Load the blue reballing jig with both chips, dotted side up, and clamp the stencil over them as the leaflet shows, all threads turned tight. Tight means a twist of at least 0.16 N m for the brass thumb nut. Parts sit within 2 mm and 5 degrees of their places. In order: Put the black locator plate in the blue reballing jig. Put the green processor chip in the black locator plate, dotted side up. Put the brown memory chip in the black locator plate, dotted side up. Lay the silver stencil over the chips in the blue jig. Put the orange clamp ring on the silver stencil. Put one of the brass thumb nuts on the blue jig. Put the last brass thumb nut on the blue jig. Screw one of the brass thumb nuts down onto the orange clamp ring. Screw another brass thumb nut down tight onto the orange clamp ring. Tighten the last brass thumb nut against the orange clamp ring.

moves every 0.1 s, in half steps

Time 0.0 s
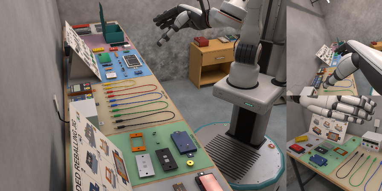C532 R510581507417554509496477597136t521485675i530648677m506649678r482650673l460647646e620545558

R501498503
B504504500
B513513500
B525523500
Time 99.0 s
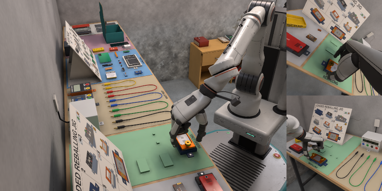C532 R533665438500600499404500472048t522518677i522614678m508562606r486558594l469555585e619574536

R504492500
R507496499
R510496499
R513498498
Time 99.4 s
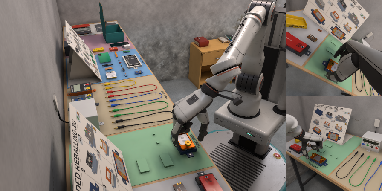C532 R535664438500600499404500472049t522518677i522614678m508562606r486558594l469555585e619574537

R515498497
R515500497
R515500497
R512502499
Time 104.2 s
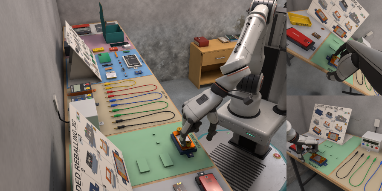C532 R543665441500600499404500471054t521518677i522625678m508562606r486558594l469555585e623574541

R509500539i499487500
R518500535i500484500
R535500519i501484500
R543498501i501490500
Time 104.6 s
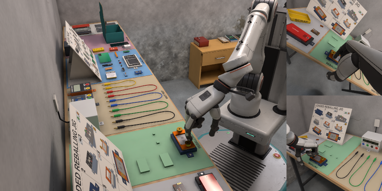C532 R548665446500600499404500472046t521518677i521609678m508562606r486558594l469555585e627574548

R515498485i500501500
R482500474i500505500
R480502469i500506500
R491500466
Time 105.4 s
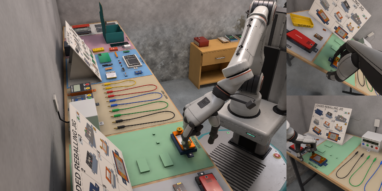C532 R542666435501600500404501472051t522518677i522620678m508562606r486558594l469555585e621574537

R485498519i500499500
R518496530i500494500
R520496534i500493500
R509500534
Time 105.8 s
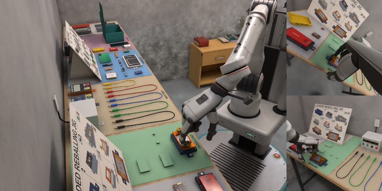C532 R543665441500600499404500471054t521518677i522625678m508562606r486558594l469555585e623574541

R509502539i499487500
R518500535i500484500
R535498519i501484500
R543498501i501491500
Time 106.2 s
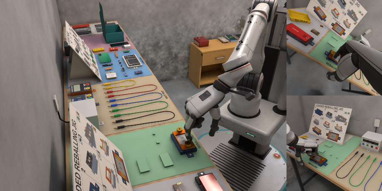C532 R548665446500600499404500472046t521518677i521609678m508562606r486558594l469555585e627574547

R516498484i500501500
R482502474i500505500
R480502469i500506500
R490498467
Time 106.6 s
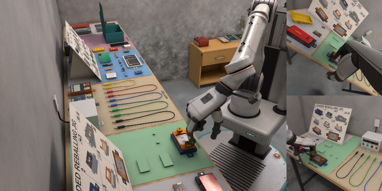C532 R548665441501600500404501472042t521519677i522603677m508562605r486558594l469555585e624574544

R490500465i500514501
R481502467i499517502
R464500483i499519502
R455500503i499512500
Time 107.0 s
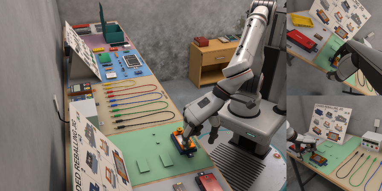C532 R542665435501600500404501472051t522518677i521620679m508562606r486558594l469555585e621574537

R484498521i500499500
R519498528i500494500
R523496521i500493500
hold
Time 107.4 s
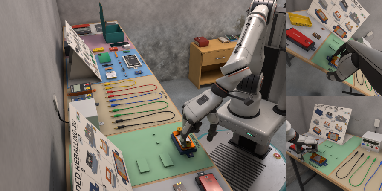C532 R543665439500600499404500471053t521518677i522624678m508562606r486558594l469555585e623574541

Ri499488499
Ri499486499
Ri499484499
Ri499483499
Ri500481499
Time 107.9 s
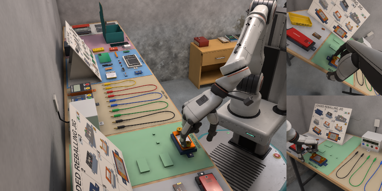C532 R543665439500600499404500471053t521518677i521623678m508562606r486558594l469555585e623574541

Ri500480499
R505498512i500478499
R505498525i500477498
R508500536i500475498
R515500540i501473498
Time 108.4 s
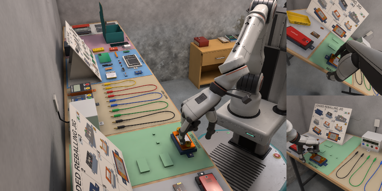C532 R542665443500600499404500472051t521518677i518619677m508562606r486558594l469555585e624574543

R529500527i504476498
R541498509i502492499
R533500493i499511502
R502500480i499516502
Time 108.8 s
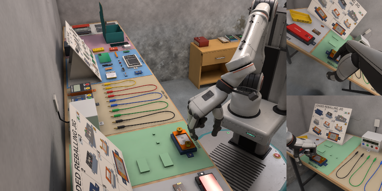C532 R550665445500600499404500472041t521518677i522600676m508562605r486558594l469555585e627574548

R480500471
R483500468i500506500
R491498466i500510501
R487500466i499515502
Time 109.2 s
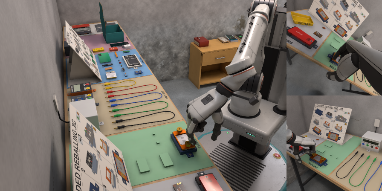C532 R548665439501600500404501472042t521518677i522602677m508562605r486558594l469555585e623574542

R474500472i499517502
R456500492i499516501
R464498512
R500498525i500497499
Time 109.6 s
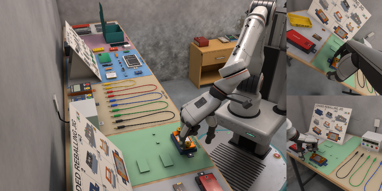C532 R541665436501600500404501472052t521518677i521621679m508562606r486558594l469555585e620574537

R523498533i500494499
R516496534
R508498536i499489500
R511500538i500485500
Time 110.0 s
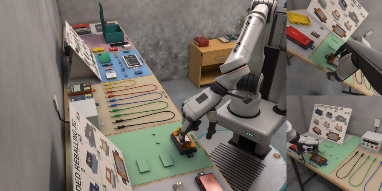C532 R543665442500600499404500472054t521518677i521625677m508562606r486558594l469555585e624574544

R523502529i501483500
R542500511i502486500
R533498493i500498500
R500498479i500504501
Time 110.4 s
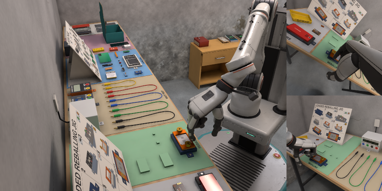C532 R550665445500600499404500472045t521518677i522608678m508562606r486558594l469555585e627574548

R479502472i500506501
R485502469i500504500
R491500466i500510500
R488500464i499515501
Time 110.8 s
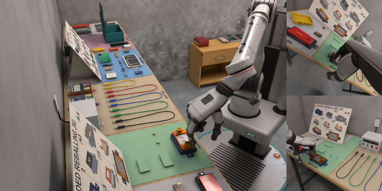C532 R548665439501600500404501472042t521519677i522602677m508562605r486558594l469555585e623574542

R474500472i499518501
R454500493i499517500
R462500511i499507500
R500498525i500497500
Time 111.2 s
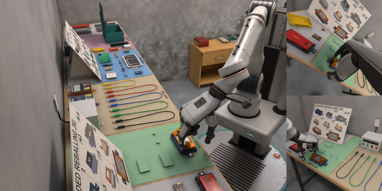C532 R540666436501600500404501472052t521518677i521621678m508562606r486558594l469555585e620574537

R526496532i500494500
R518496535i500494500
R511500533i500490500
R518502530i500485500
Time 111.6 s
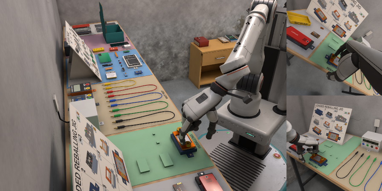C532 R543665442500600499404500472054t521518677i520625678m508562606r486558594l469555585e624574544

R533502518i501483500
R547500501i502482500
R541500475i503488500
R513498446i500501500
